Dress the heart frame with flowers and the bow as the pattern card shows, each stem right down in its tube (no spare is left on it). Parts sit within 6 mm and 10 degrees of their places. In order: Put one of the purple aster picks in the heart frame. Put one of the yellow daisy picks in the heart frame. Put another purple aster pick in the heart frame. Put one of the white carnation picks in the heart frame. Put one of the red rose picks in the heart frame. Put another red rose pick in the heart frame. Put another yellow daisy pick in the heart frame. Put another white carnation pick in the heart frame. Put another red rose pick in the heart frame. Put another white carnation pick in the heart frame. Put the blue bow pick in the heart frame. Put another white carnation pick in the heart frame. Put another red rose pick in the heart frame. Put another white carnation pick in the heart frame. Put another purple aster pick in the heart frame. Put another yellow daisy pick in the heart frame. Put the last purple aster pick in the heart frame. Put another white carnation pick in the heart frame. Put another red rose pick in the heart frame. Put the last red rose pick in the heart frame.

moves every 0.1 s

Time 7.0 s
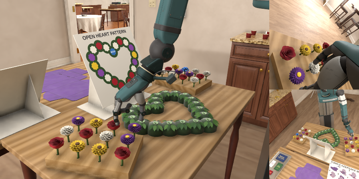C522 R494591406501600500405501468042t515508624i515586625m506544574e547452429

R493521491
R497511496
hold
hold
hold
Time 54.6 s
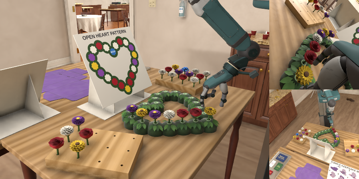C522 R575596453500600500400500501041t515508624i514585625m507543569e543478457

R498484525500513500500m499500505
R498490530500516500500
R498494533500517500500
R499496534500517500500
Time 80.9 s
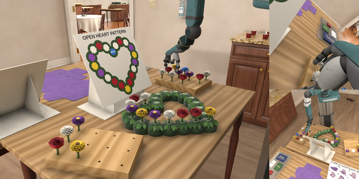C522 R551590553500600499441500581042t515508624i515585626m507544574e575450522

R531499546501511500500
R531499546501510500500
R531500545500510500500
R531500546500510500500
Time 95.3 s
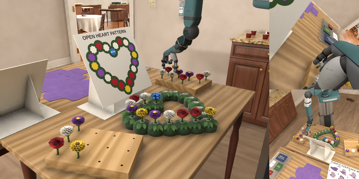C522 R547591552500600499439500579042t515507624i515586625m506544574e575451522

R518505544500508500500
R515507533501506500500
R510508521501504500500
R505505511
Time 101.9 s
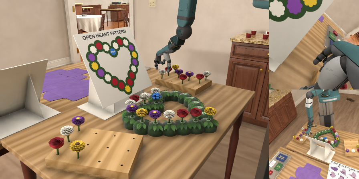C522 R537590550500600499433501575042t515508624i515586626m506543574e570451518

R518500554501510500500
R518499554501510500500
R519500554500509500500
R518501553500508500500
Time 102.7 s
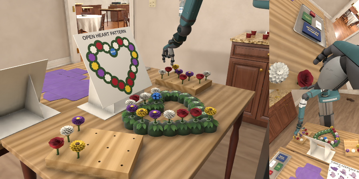C522 R550593592500600500453500588042t515508624i515586626m506543574e587462531

R505505511
R502502503500501500500
hold
hold
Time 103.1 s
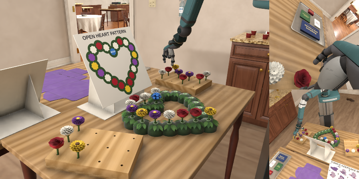C522 R551594593500600499454501589042t515508624i515586626m506543574e588465532

R501509501501500500500t500505500i500496500
R501517501
R501519500t500505500i500495500
R501516500t500504500i500495500
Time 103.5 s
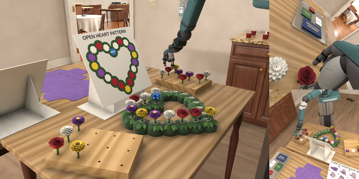C522 R551601594500600500454500589034t515513624i515581626m506543574e588471531

R501511500t500503500i500495500
R500505500t500503500i500495500
R500502500t500504500i500495500
Ri500495500
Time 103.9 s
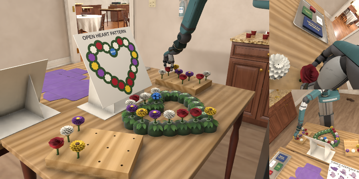C522 R551603594500600500454500589028t515517624i515575626m506543574e588474531

Rt500504500i500494500
Rt501501500i501497500
R500497500t501506500i501494499m500500498
R500493500m500500497
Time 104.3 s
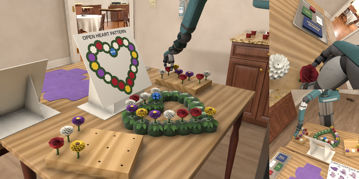C522 R551602594500600500454500589026t515517625i515573626m507544573e588474531

R500479500t500508499i500493499m500500497
R499464499m500500497
R498455494500499500500m500500497
R496454488500498500500m500500497
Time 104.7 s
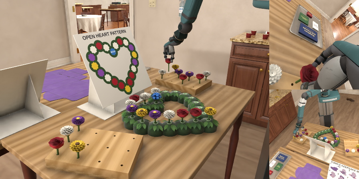C522 R551587592500600501453499588026t515518624i515573626m507544569e588459531

R493463480500497500500
R491476472499496500500m500500498
R488491462499495499500
R485502456499493500500
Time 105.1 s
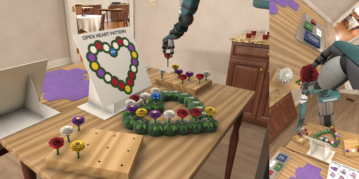C522 R547578578500600501447499585026t515518624i515573626m507544566e584445527

R484507453500492500500
R484509452500492500500
R484510451499492500500
R483510450499491500500
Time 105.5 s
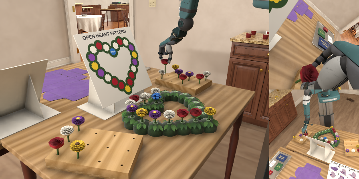C522 R541582558500600501437499578026t515518624i515573626m507544566e576444522

R483510451500491500500
R484510451500490500500
R484510451499490500500
R483510451499490500500
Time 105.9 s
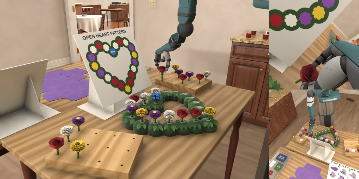C522 R535586539500600501427500569026t515518624i515573626m507544566e567446514

R484511452500490500500
R485511454500490500500
R488509465500492500500
R492508478500495500500
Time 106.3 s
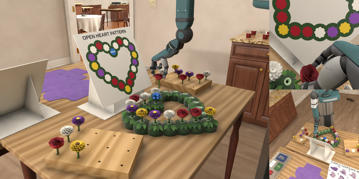C522 R529591520500600501418500557026t515518624i515573626m507544566e559450505

R496505489
hold
hold
R499500499500500500500
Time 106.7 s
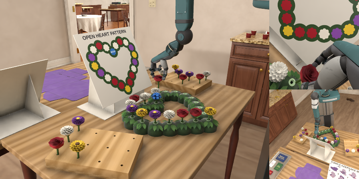C522 R528592519500600500417500556026t515518624i515573626m507544566e557451503

hold
R500500500
R499502499
R498507497500499500500
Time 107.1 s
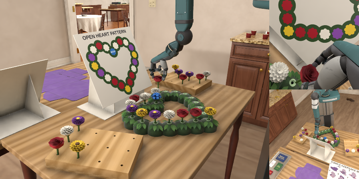C522 R528592518500600500417500555026t515518624i515573626m507544566e557452503

R497514496
R499520498
R500521500
R501518500
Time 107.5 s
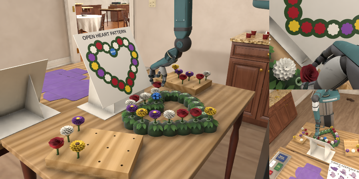C522 R527601518500600500416500555026t515518624i515573626m507544566e556459503

R501513500
hold
R500501500
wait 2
Rt500503500i501496500
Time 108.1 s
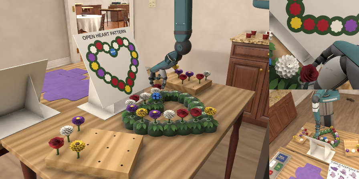C522 R527603518500600500416500555026t515518624i515573626m507544566e556463503

R500501500499501500500t499500500i500499500
R500500500t500498500i500502500
R500497500t500496500i500504500
R500489500t501490500i500512500m500500502
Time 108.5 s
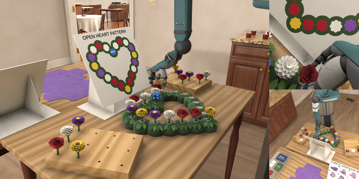C522 R527602518500600499417500556031t514515625i515577626m507544566e556462503

R500481501m500500505
R502478508500501500500t500495500m500500506
R504479519500504500500m500500505
R507483533500507500500
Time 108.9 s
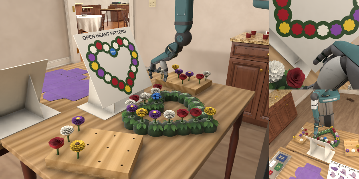C522 R528593523500600500419500559042t515508625i515586626m507543573e558453505

R509488543500509499500
R510493549500510499500m500500501
R511496551500510500500
R512498551500510500500
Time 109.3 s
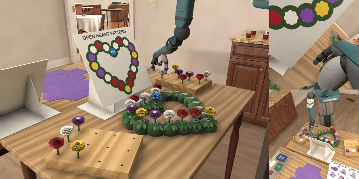C522 R533590544500600499429501570042t515508625i515586626m507543574e566451514

R512499552500509500500
R512501551501509500500
R512502551501508500500
R512504550500508500500
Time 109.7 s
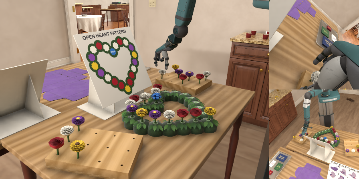C522 R537591566500600499439500579042t515508625i515586626m507543574e574454522

R511505546500507500500
R509507534501505500500
R506508522501503500500
R504505511
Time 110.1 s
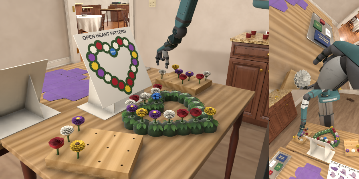C522 R540594579500600499444501583042t515508625i515586626m507543574e580461527

hold
hold
hold
R500509500t500504500i500498500
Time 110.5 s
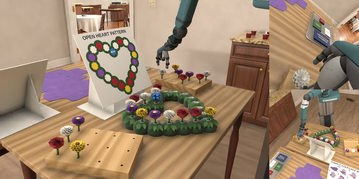C522 R540594580500600500444500583042t515508625i515586626m507543574e580462527

R500518499
R500520499
R500516500t500503500i500498500
R500510500t500503500
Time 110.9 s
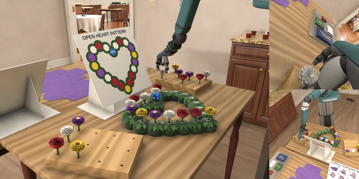C522 R540602579500600499444501583036t515512625i515584626m507543574e580469527

R500505500t500503500i500498500
R500502500t500503500i500497500
Rt500503500
Rt500503500i500496500
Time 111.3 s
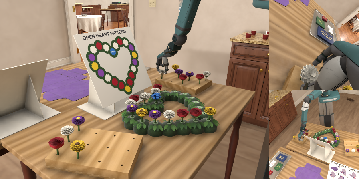C522 R540603580500600500444500583031t514516625i515581626m507543574e580471527

Rt501504500i501495500
R500498499t501504500i501494500
R500493500t500504500i500494500
R500481500t500499500i500498500
